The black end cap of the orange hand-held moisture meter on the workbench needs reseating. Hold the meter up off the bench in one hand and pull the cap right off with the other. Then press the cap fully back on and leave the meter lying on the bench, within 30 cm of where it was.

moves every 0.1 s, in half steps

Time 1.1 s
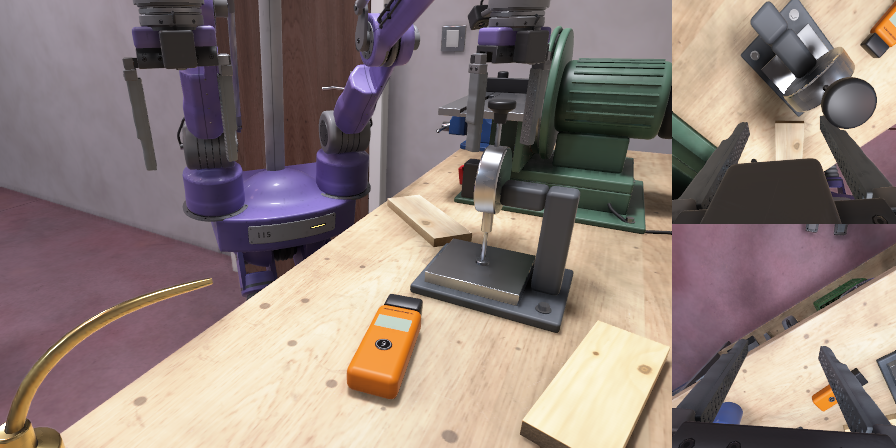C524 R460538378500600500593500536080e438490478 L559540399500600500407500463080e529507490

hold
R500492500e500494500 L500492500e500492500
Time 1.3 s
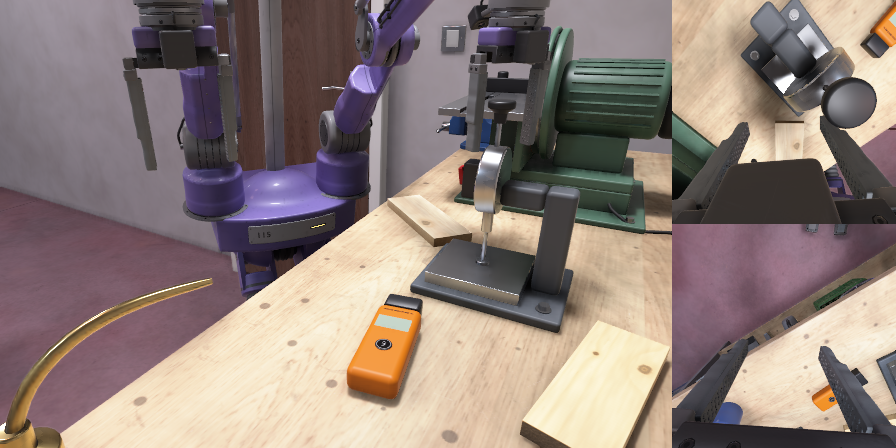C524 R460538378500600500593500536080e438490478 L559540399500600500407500464080e529507490

R501476498e500476500 L501476498e499466504
R501458496e502452501 L501458496e497434510
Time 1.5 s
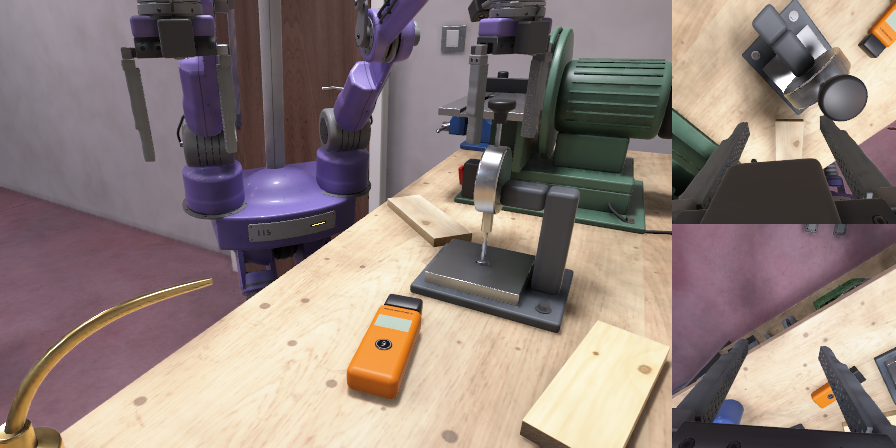C524 R460534378500600500593500536080e438489477 L559536399500600500407500464080e529506490

R502450494498500499500e500436503 L502448494498500499500e496412515
R501450496e501434506 L502448494e495410519
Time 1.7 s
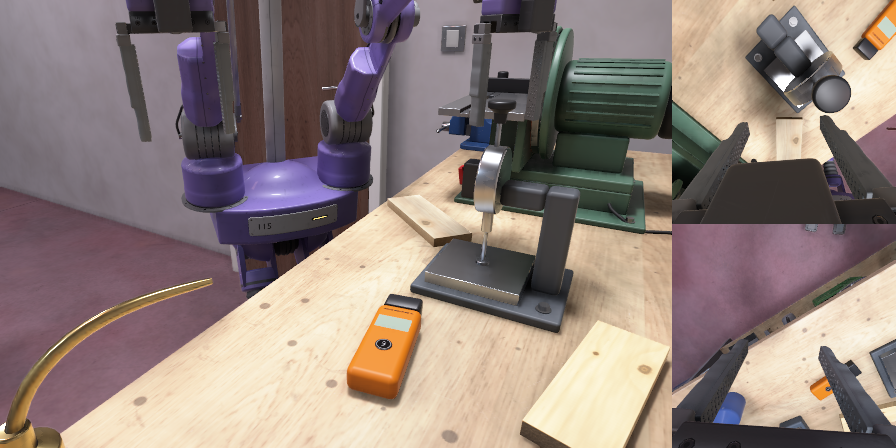C524 R461528377501600499593500536080e438482478 L559530398501600499407500463080e529496492

R500458500e501438506 L500458500e496414518
R499472504502500501500e501438508 L499474504502500501500e495414522
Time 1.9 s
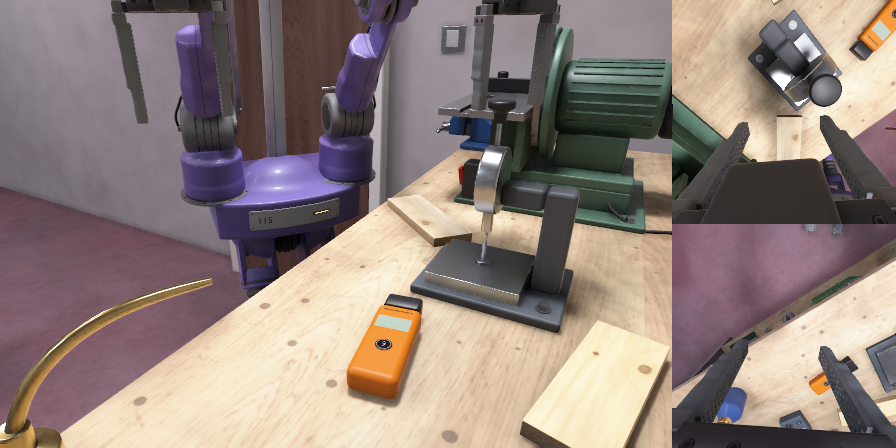C524 R461524378501600499593500536080e438475478 L559526398501600499407500463080e528487494

R498494506e499462507 L498494506e496444518
L500506503
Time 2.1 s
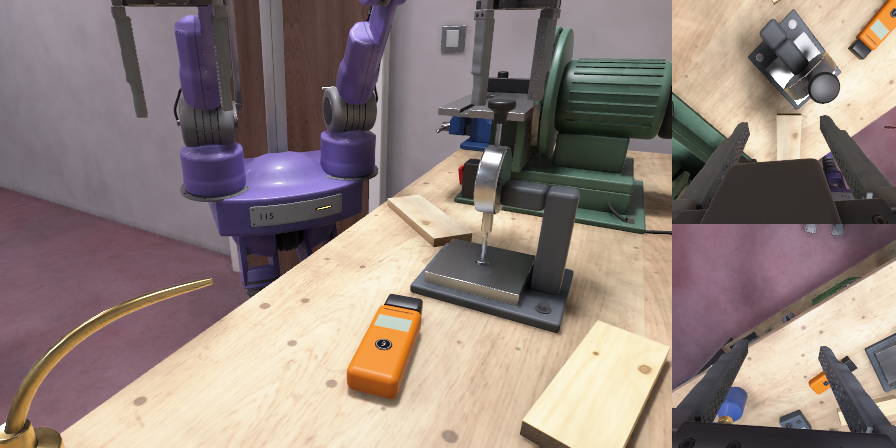C524 R461524378500600500593500536080e438470479 L559526398500600500407500464080e528479496

L498508503
R498492506500500500500
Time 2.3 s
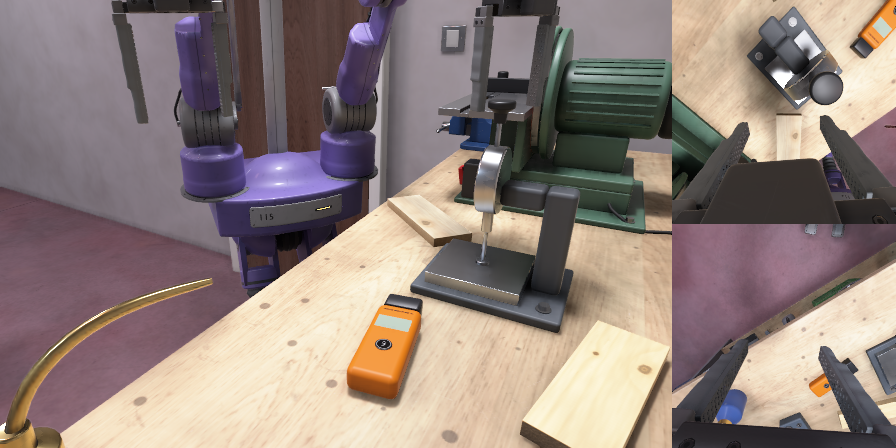C524 R460524379500600500593500536080e438470480 L558526399500600500407500463080e527480496

hold
R505502494 L501500496500500500486
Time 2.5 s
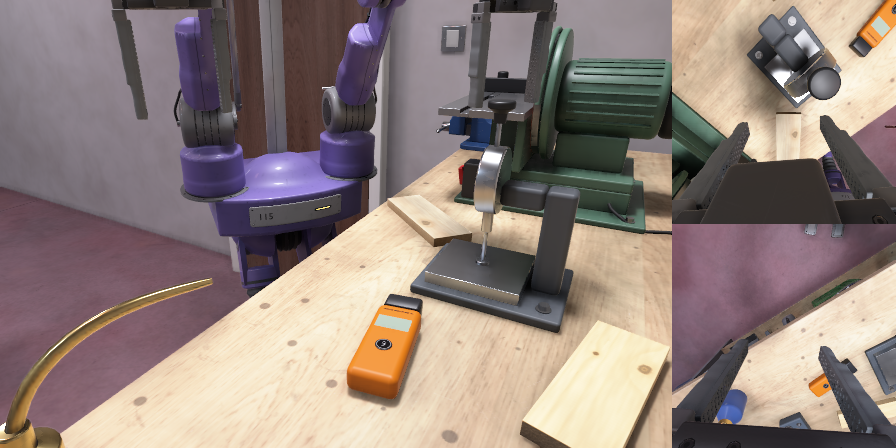C524 R460524379500600500593500536080e438471479 L558526399500600500407500463080e527480496

R514512488500494500500 L498500496
R523518487500488500500 L489498501500502500500
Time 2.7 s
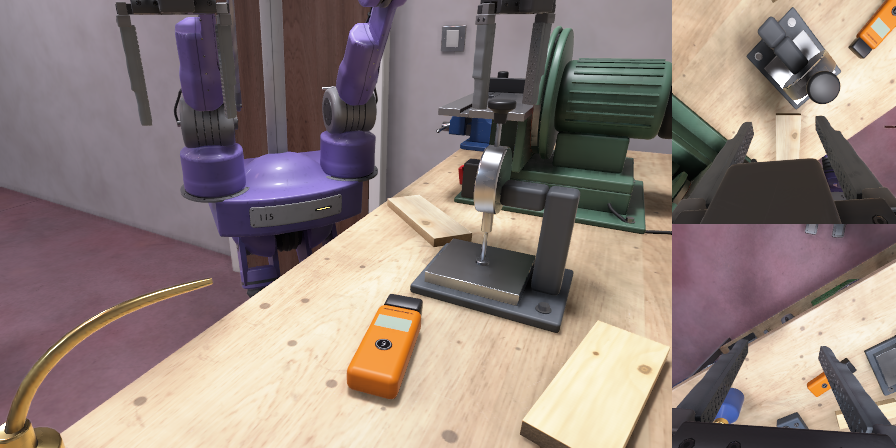C524 R462526377500600500592500539080e438471479 L558526399500600500407500464066e527480496

R530524485500476500500 L482496506498506499500
R533528480502460501500 L481498505494508498500
